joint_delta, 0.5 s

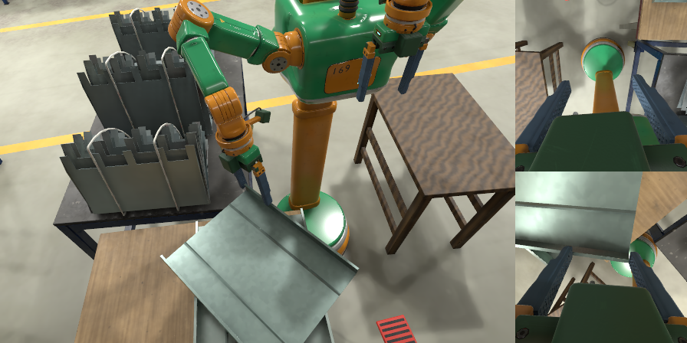R joints -11 125 0 107 128 -60 69, 337 -299 983, 14 15 -98, -83 -51 -20, 73. L joints 149 2 -107 74 -30 97 -114, 275 -10 1149, 0 0 -100, 0 -100 0, 80. Torso joints 790. Camera 742 -346 1549, -63 9 -77, 21 98 -5

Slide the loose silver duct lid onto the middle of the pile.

R433624544583531614778495 L497497498490498505495500 T499
